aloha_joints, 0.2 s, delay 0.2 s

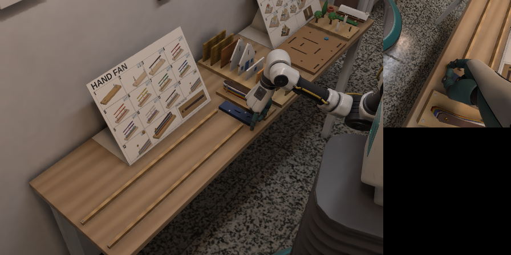R joints 6 27 119 36 -103 -49, 386 -334 819, -5 -43 -90, 46 79 -40, 0, tips 33 78 94, 29 112 121, 5 40 64, -10 37 59, -22 37 54. Torso joints 324. Base. Camera 232 780 1866, 25 -65 -72, -94 -35 0
[0.106, 0.479, 2.080, 0.622, -1.801, -0.853, 0.00, 0.033, 0.078, 0.094, 0.029, 0.112, 0.121, 0.005, 0.040, 0.064, -0.010, 0.037, 0.059, -0.022, 0.037, 0.054, 0.324, 0.000, 0.000, 0.000]

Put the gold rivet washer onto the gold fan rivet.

[0.122, 0.443, 2.076, 0.582, -1.830, -0.870, 0.00, 0.033, 0.078, 0.095, 0.030, 0.112, 0.121, 0.005, 0.040, 0.065, -0.010, 0.037, 0.059, -0.022, 0.037, 0.055, 0.323, 0.000, 0.000, 0.000]
